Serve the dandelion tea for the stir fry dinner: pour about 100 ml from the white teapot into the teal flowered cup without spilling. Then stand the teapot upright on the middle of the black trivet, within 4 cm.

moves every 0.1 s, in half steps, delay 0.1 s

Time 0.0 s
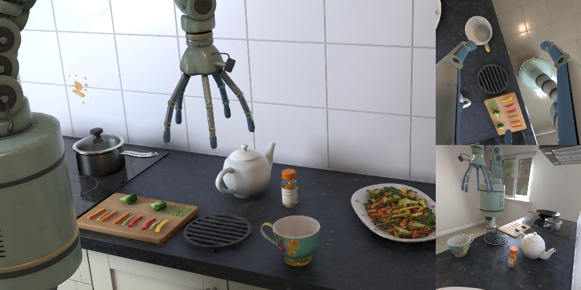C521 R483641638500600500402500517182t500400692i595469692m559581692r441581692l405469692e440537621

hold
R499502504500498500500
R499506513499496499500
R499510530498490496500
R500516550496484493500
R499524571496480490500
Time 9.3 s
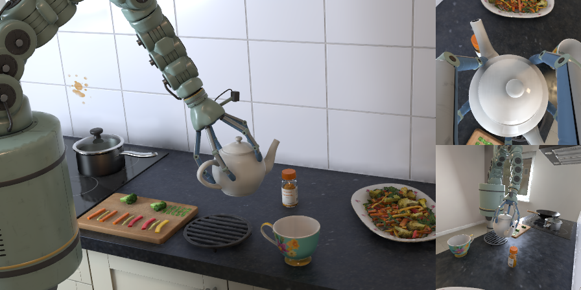C521 R497686681545588487428528436132t500432692i567478692m543559692r455561692l431478692e441569685

R491486397500518503500
R488488405497518503500
R491488403496518504500
R491488405497516506500
R492494404496516510500
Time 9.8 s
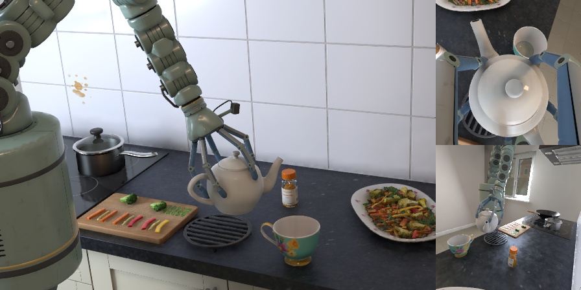C521 R495685657540590480419525447132t500432692i567478692m543559692r455561692l431478692e444566675

R492496407495516514500
R495500412493516521500
R498504421493514524500e546506409
R499506435493512524500
R499502455496508518500
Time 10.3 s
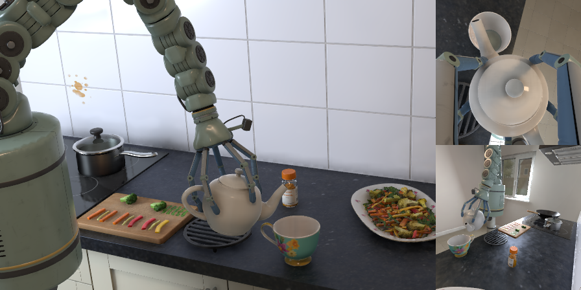C521 R493687632518594471409505459132t500431692i567478692m543559692r455561692l431478692e457565647

R501498476496504510500
R500498486497502506500
hold
R501494499
R499494501499500499500
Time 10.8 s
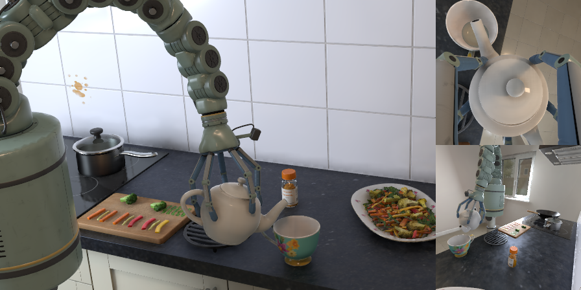C521 R493687628512595470408499461132t500431692i567478692m543559692r455561692l431478692e459567644

hold
hold
hold
hold
hold
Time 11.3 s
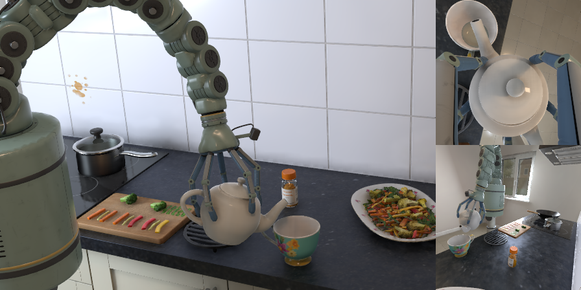C521 R493687628512594469408499461132t500431692i567478692m543559692r455561692l431478692e459567644

hold
hold
hold
R500492500500500503500
R500492500499500504500
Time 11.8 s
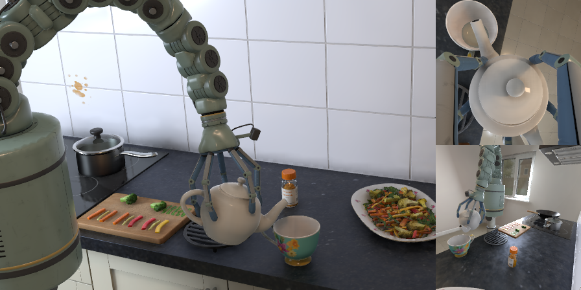C521 R493687628512594469408499461132t500431692i567478692m543559692r455561692l431478692e459567644

R501490501497500509500
R501490501497500511500
R507488501497500514500
R506486503498500517500
R509484505498500517500
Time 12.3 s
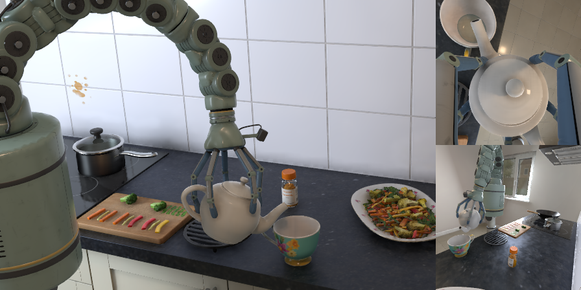C521 R493686627500595468409487462132t500431692i567478692m542558692r455561692l431478692e462570647

R506486503496500518500
R508486500495500517500
R513486504495498514500
R510488504497498511500
R506490503497500509500
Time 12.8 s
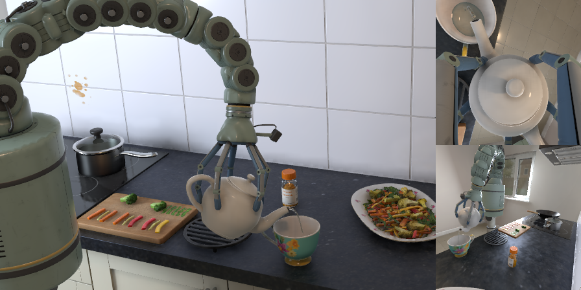C521 R495683628485593465412472462132t500431692i567478692m542558692r455561692l431478692e466576654

R501492501499500504500
hold
hold
hold
hold
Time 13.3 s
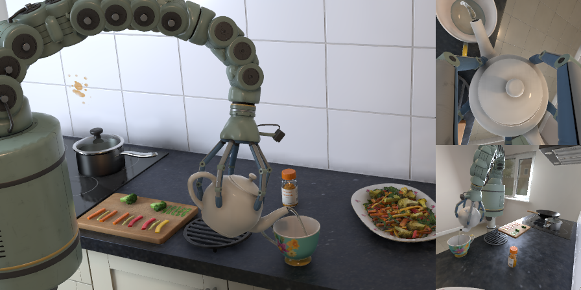C521 R495683628483592465413470462132t500431692i567478692m542558692r455561692l431478692e467578655

hold
hold
hold
hold
hold
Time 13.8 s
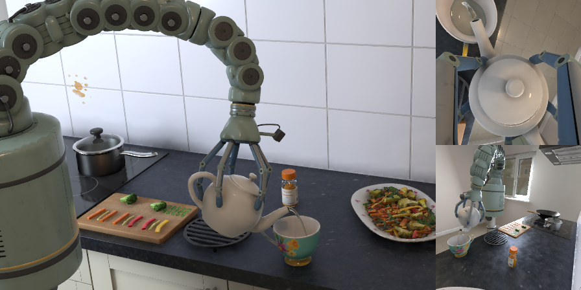C521 R495683628483592465413470462132t500431692i567478692m542558692r455561692l431478692e467578655

hold
hold
hold
hold
hold
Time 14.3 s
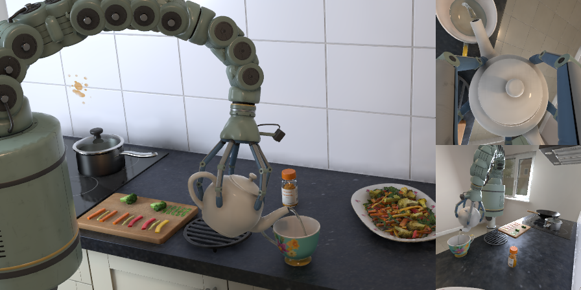C521 R495683628483592465413470462132t500431692i567478692m542558692r455561692l431478692e467578655

hold
hold
hold
hold
hold
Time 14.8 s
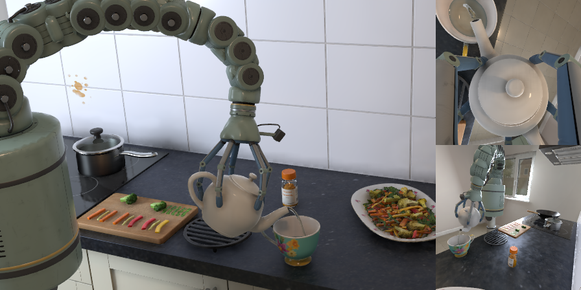C521 R495683628483592465413470462132t500431692i567478692m542558692r455561692l431478692e467578655

hold
hold
hold
hold
hold
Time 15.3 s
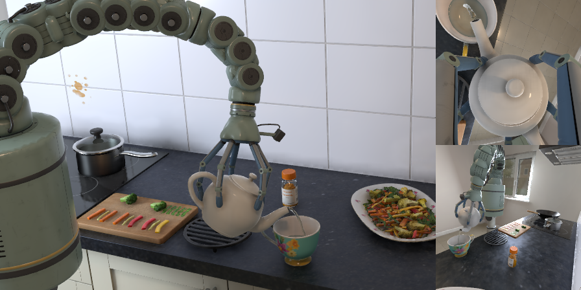C521 R495683628483592465413470462132t500431692i567478692m542558692r455561692l431478692e467578655

hold
hold
hold
hold
hold
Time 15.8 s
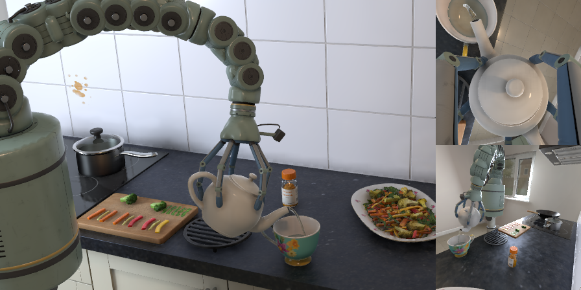C521 R495683628483592465413470462132t500431692i567478692m542558692r455561692l431478692e467578655

hold
hold
hold
hold
hold
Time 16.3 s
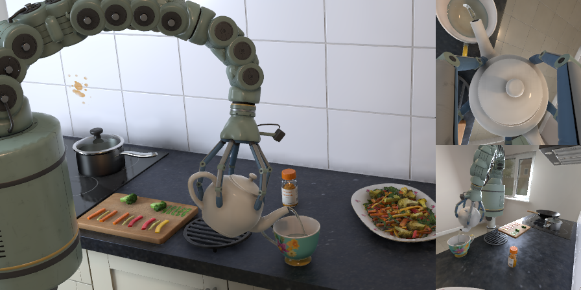C521 R495683628483592465413470462132t500431692i567478692m542558692r455561692l431478692e467578655

hold
hold
hold
hold
hold
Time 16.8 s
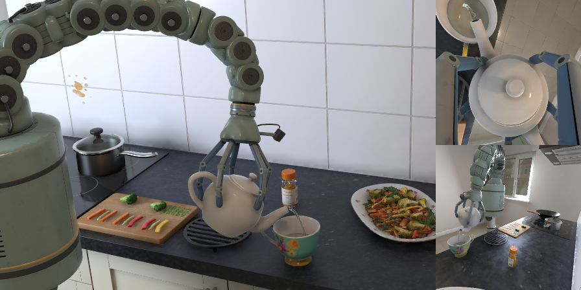C521 R495683628483592465413470462132t500431692i567478692m542558692r455561692l431478692e467578655

hold
R499496499
R496498496500500494500
R491500497501500487500
R486504500504500482500
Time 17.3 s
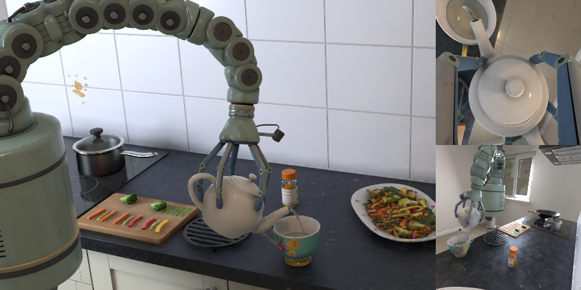C521 R495683627487593465412473462132t500431692i567478692m542558692r456561692l431478692e467577654

R487506499504500476500
R487506499504500476500
R490504502505500477500
R492504500505500480500
R494500500504502484500
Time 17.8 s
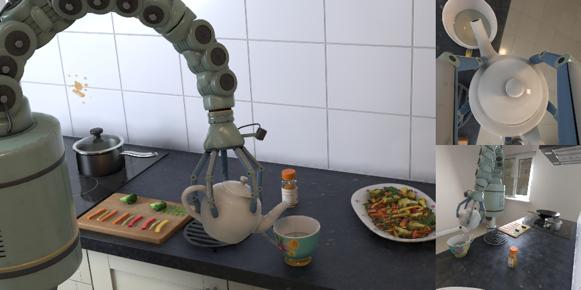C521 R493687628509595469408495461132t500431692i567478692m542558692r455561692l431478692e459568644

R493498499501502493500
hold
hold
hold
hold
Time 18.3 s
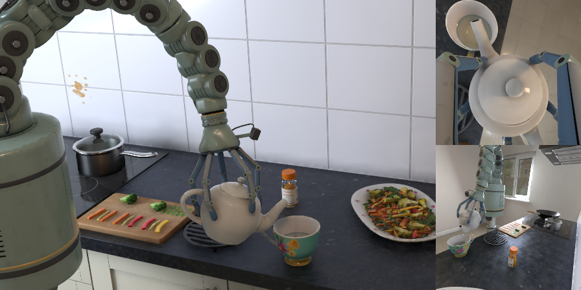C521 R493687628511594469408499461132t500431692i567478692m543559692r455561692l431478692e458568643

hold
hold
Rt500546493i437520486m461445487l565520487
hold
hold
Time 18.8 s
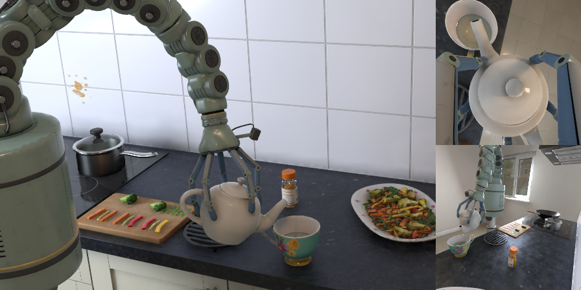C521 R492687628511594469408498462132t500431692i567478692m542558692r455561692l431478692e458568643

hold
hold
hold
R497492506501500496500
R496490513501500493500
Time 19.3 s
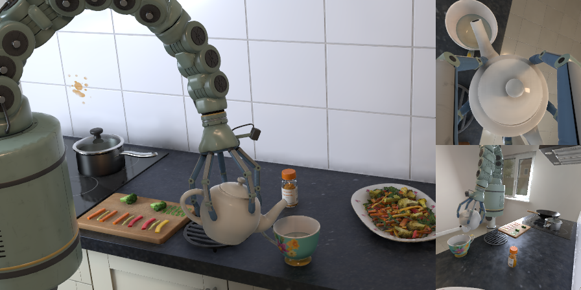C521 R492687628511594469408499462132t500431692i567478692m543559692r455561692l431478692e458568643

R489488523501500487500
R485486536502500480500
R478488554504500476500e471480542
R472494570505500474500e464490552
R469504590507500476500e463508576
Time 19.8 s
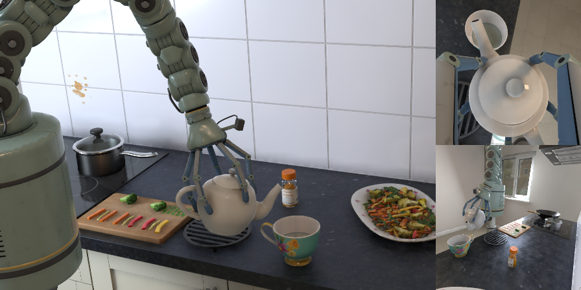C521 R490685637527592471409514461132t500432692i567478692m543559692r455561692l431478692e454564649

R469512595505502480500
R474518597504502484500
R472526593504500490500
R476534583503500491500
R482542571501500493500
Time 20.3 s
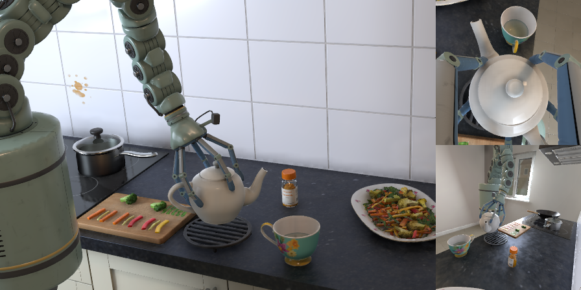C521 R483691662540588474412529462132t500432692i567478692m543559692r455561692l431478692e445570672

R487546548
R492544526
R496534507501500499500
R499524501
R501514501
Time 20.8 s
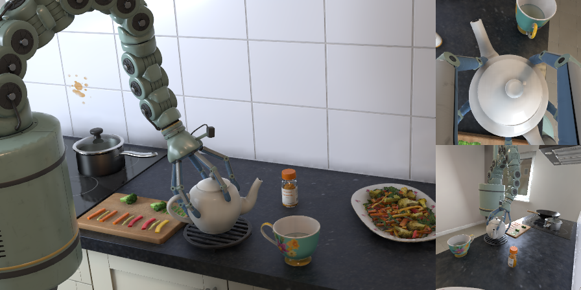C521 R481704671542587474413531463132t500432692i567478692m543559692r455561692l431478692e442583685

R500510500
Re496504510
R499498501
hold
hold
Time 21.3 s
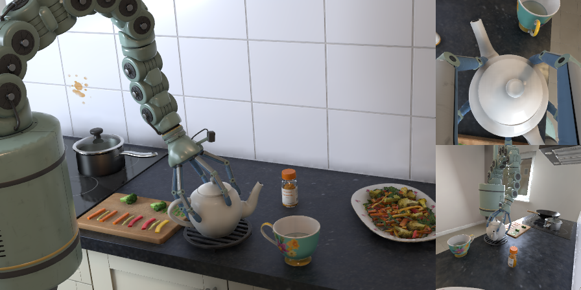C521 R481706671543587475413532463132t500432692i567478692m543559692r455561692l431478692e442586687

R499502499t500537496i448516492m468455493r532454494l553517493
Rt500514500i480506500m487483500r513482501l521507500
Rt500499500i501500500m500501500r500501500l499500500
Rt500499500r499501500l499500500
R499500501t500499500i501500500m501501500r499501500l499500500
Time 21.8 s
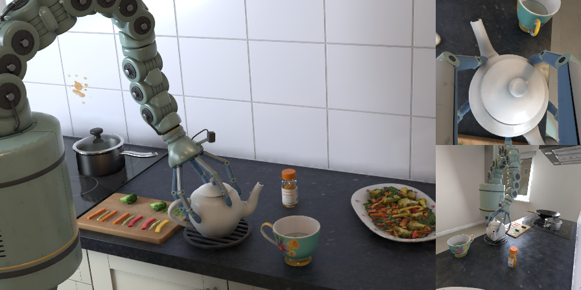C521 R481706671543587475413532463136t500429692i569478692m544560692r454563692l429477691e442586686

Rt500499500i501500500m501501500r499501500l499500500
Rt500495500i504499500m502503500r497504500l496499500
Rt500488500i510497500m507509500r494508500l490497500
Rt500484500i514496500m509512500r492512500l486495500
Rt500485500i513496500m508512500r492511500l486496500
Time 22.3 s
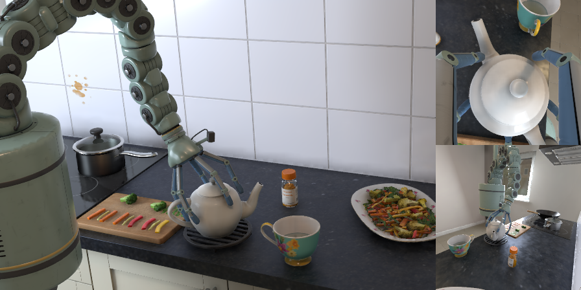C521 R481706671543587475413532463162t500416692i580474692m551571692r447573692l418473692e442586687

Rm504505500r496506500l493498500
Rm500500499r500501500l499500500
Rm499498500r502498500
Rr502497500
Rr502497500
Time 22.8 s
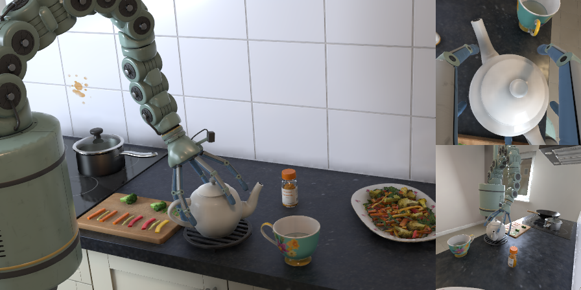C521 R481706671543587474413532462174t500407692i588471692m554575692r445576692l412471692e442586687

R499494501
R493486504
R486472509
R480458512
R472444515
